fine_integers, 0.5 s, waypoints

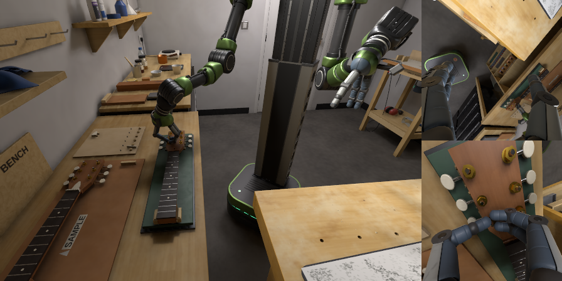R 641 -254 50, -6 13 -99, -42 90 14, 0, tips 0 -9 129, 12 5 129, -12 11 131. L 441 323 299, 27 -9 -96, 91 -31 29, 126, tips 0 75 145, 12 -74 147, -12 -74 147. Base. Camera 1137 335 557, -67 -49 -56, -58 81 -2
64071,-25404,5015,6798,-30321,-2147,40,0,-944,12869,1151,550,12890,-1151,1062,13123,44054,32342,29860,23488,16868,2466,12610,0,7518,14543,1151,-7409,14653,-1152,-7409,14653,0,0,0

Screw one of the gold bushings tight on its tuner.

64067,-25178,4940,2240,-31198,-2198,0,0,-623,12688,1152,552,12881,-1151,593,12868,44060,32347,29853,23494,16874,2454,12610,0,7519,14542,1151,-7410,14652,-1152,-7410,14652,-7,6,1
